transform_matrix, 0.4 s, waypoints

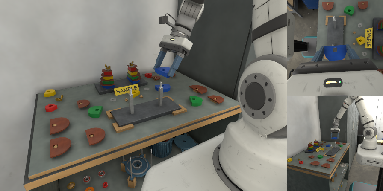R 455 -51 166, -4 50 -87, 100 7 -1, 71. Base. Camera -33 296 372, 78 -42 -46, -48 -88 -1
matrix: -0.059 0.997 -0.044 0.455 0.864 0.073 0.498 -0.051 0.500 -0.009 -0.866 0.166; gripper: 0.071
base: 0.000 0.000 0.000

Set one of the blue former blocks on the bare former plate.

matrix: 0.044 0.999 0.012 0.443 0.866 -0.044 0.499 -0.037 0.499 -0.011 -0.867 0.152; gripper: 0.061
base: 0.000 0.000 0.001
